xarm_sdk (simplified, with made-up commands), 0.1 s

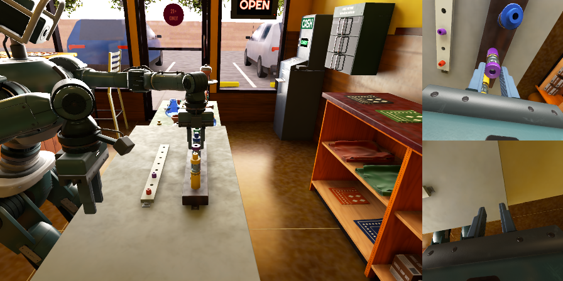R 374 -419 185, 0 0 -100, 0 -100 0, 26. L 567 -55 145, 0 0 -100, 100 8 0, 29. Base. Camera 591 -853 506, 3 92 -40, 100 -3 2
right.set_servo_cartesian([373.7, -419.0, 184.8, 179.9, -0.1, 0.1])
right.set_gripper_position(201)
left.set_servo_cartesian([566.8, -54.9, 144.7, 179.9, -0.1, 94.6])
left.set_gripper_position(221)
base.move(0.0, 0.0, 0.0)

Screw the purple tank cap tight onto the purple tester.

right.set_servo_cartesian([373.7, -418.9, 184.9, 179.9, -0.1, 0.1])
left.set_servo_cartesian([566.8, -54.9, 139.7, 179.9, -0.1, 94.6])
left.set_gripper_position(145)
base.move(0.2, 0.1, 0.0)
